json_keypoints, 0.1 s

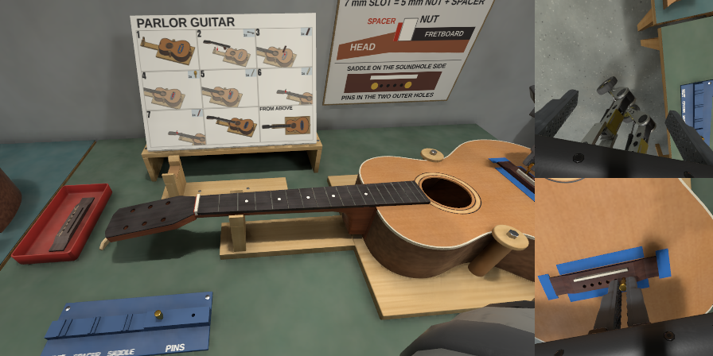R 198 -696 973, 2 6 -100, 91 -42 -1, 8. L 269 328 1033, 0 -1 -100, 65 -76 0, 110. Base. Head -30 41. Camera 113 -42 1282, 65 -38 -66, -50 -87 0
{"right": {"points": [195.6, -702.9, 1092.3, 184.9, -690.1, 972.6, 210.8, -702.0, 972.4]}, "left": {"points": [269.1, 329.0, 1153.3, 311.1, 278.6, 1033.6, 227.0, 377.7, 1033.0]}, "base": [0.0, 0.0, 0.000], "head": [-0.524, 0.716]}

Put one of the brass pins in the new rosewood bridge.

{"right": {"points": [195.6, -702.9, 1083.3, 188.7, -691.8, 963.6, 206.9, -700.2, 963.5]}}
